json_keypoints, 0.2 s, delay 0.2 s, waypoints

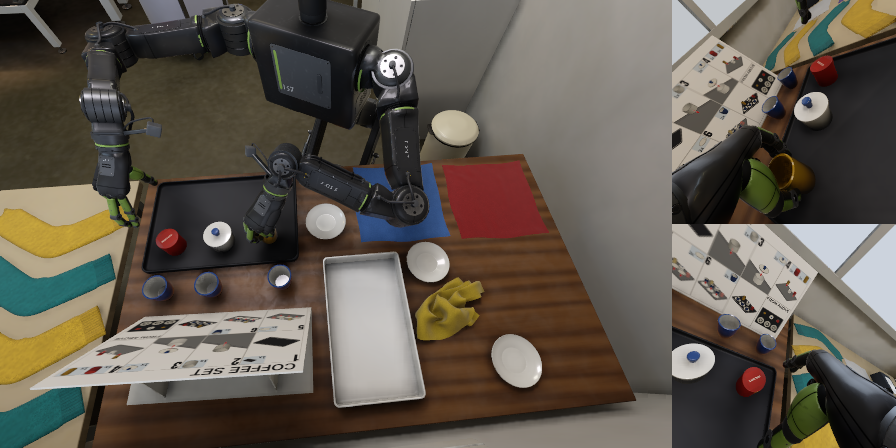R 541 -218 162, 1 1 -100, 97 26 1, 96, tips 15 -12 123, 24 105 125, 6 106 125, -10 40 66, -21 39 60. L 448 48 70, -1 1 -100, -97 26 1, 40, tips 16 -16 124, 24 -71 125, 7 -72 125, -10 -43 56, -22 -42 51. Base. Camera 690 359 802, -41 -18 -90, -42 91 1
{"right": {"points": [540.1, -218.5, 282.2, 484.9, -232.7, 161.7, 597.0, -202.7, 162.7], "thumb": [15.2, -12.4, 122.8], "index": [23.9, 104.7, 124.7], "middle": [6.1, 106.2, 125.4], "ring": [-9.7, 40.3, 66.1], "little": [-21.0, 38.7, 60.0]}, "left": {"points": [449.1, 47.3, 189.9, 419.1, 56.1, 70.2, 477.3, 40.4, 69.6], "thumb": [15.5, -16.3, 124.4], "index": [24.2, -71.5, 125.4], "middle": [6.9, -71.8, 125.0], "ring": [-9.8, -42.5, 56.0], "little": [-22.0, -41.7, 51.1]}, "base": [0.0, 0.0, 0.000]}

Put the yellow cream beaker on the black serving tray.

{"right": {"points": [540.2, -218.9, 282.2, 485.1, -233.1, 161.6, 596.9, -202.3, 162.7], "thumb": [15.2, -11.5, 123.5], "index": [24.2, 105.3, 124.4], "middle": [6.1, 106.5, 125.3], "ring": [-9.7, 40.3, 65.4], "little": [-20.8, 38.6, 60.0]}, "left": {"points": [449.3, 47.7, 185.9, 425.9, 54.0, 66.2, 470.5, 42.4, 65.7], "thumb": [16.2, -34.4, 121.3], "index": [22.8, -61.4, 123.3], "middle": [6.3, -63.9, 122.9], "ring": [-9.8, -42.7, 55.7], "little": [-21.3, -40.8, 51.9]}, "base": [-0.3, -0.2, 0.000]}
